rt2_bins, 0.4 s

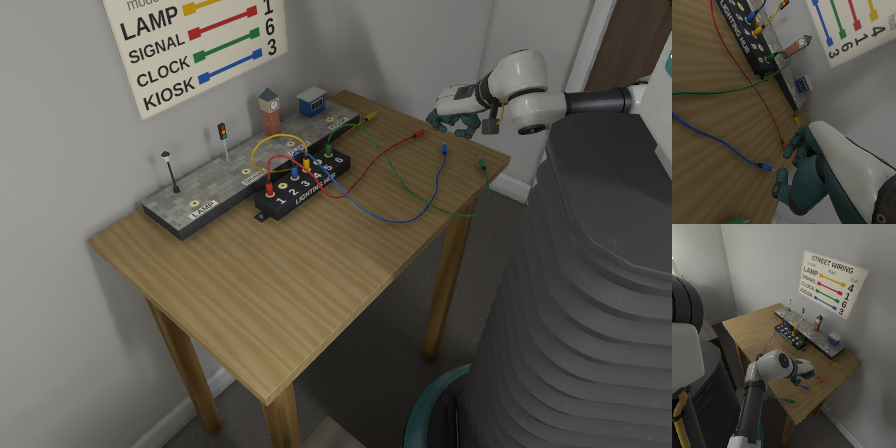R 248 -385 63, -7 -36 -93, 95 -32 5, 6, tips 17 32 106, 18 62 108, 6 43 74, -10 40 66, -21 39 60. Base. Camera 362 514 633, 11 -72 -69, -99 -14 -1

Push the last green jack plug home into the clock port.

0 101 139 122 96 140 175 240 128 128 128 128 128 128 128 128 128 128 128 128 128 128 128 128 128 128
